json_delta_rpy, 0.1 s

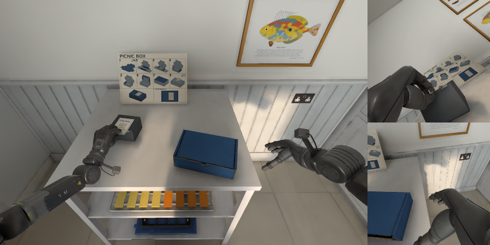R 498 -252 991, 17 59 -79, 92 -37 -8, 96, tips 15 -12 123, 21 106 124, 4 107 125, -13 107 121, -28 104 102. L 616 362 940, 89 -7 -45, -45 4 -89, 0, tips 15 -41 124, 21 -54 126, 4 -54 125, -12 -52 122, -28 -51 109. Base. Head 6 41. Camera 75 8 1490, 76 7 -65, 10 -100 0

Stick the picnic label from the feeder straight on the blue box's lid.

{"left": {"position": {"x": 1.3, "y": 0.1, "z": 5.8}, "rotation": {"roll": 0.0, "pitch": -0.1, "yaw": -0.5}, "thumb": {"thumb_x": 0.1, "thumb_y": -1.5, "thumb_z": -1.1}, "index": {"index_x": -0.1, "index_y": 1.1, "index_z": -1.0}, "middle": {"middle_x": -0.8, "middle_y": 1.1, "middle_z": -0.1}, "ring": {"ring_x": -0.5, "ring_y": -0.9, "ring_z": 0.5}}}
